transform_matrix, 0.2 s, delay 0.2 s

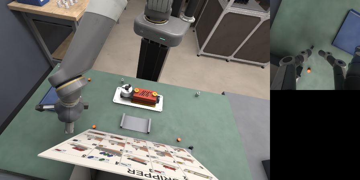R 727 -89 66, 18 -21 -96, -75 -66 1, 22, tips 0 -23 175, 30 125 157, 0 22 178, -30 124 157. Base. Camera 817 231 641, -56 -22 -80, -47 88 9
matrix: 0.638 -0.750 0.175 0.727 -0.721 -0.662 -0.208 -0.089 0.271 0.006 -0.962 0.066; gripper: 0.022; thumb: 0.000 -0.023 0.175; index: 0.030 0.125 0.157; middle: 0.000 0.022 0.178; ring: -0.030 0.124 0.157
base: 0.000 0.000 0.000

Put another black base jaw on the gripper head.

matrix: 0.612 -0.767 0.192 0.743 -0.734 -0.642 -0.223 -0.089 0.294 -0.004 -0.956 0.061; thumb: 0.000 -0.024 0.175
